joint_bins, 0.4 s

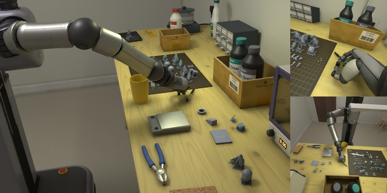R joints 102 32 37 77 30 1 -43, 641 -106 757, 9 57 -82, 99 -16 0, 2, tips 15 28 90, 16 46 92, 6 38 53, -9 36 47. Torso joints 673. Camera 369 -1195 1307, 11 89 -45, 99 -15 -7

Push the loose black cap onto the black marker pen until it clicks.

128 128 128 128 128 128 128 10 127 123 130 128 133 130 128 128 128 128 128 128 128
